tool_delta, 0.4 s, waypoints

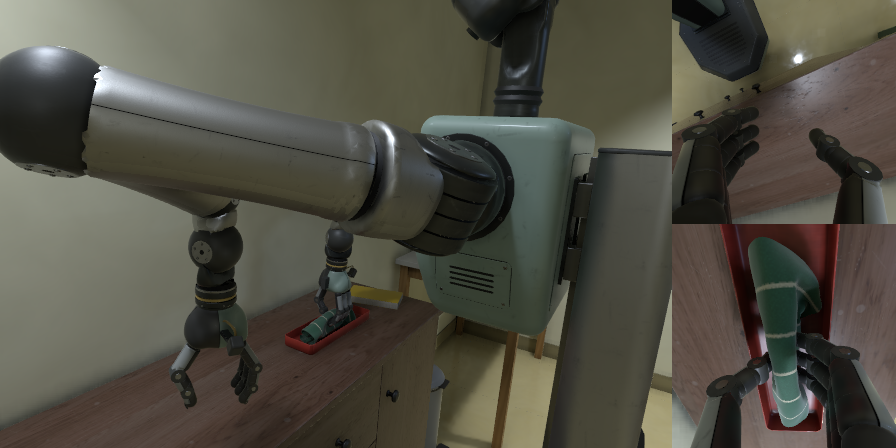R 12 516 1172, -6 100 3, 83 6 -56, 13, tips 0 -16 144, 23 14 147, 0 15 146, -23 15 147. L -165 405 617, 0 100 0, -88 0 -47, 57, tips 0 38 145, 23 -37 146, 0 -37 147, -23 -37 147. Base. Camera 1359, 1 21 98, 100 -5 0

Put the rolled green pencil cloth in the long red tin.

R500508508500500500496t500503499i500499500m500500500r500499500 L500500500500500500501t500500500i500500500m500500500r500500500 B500500500
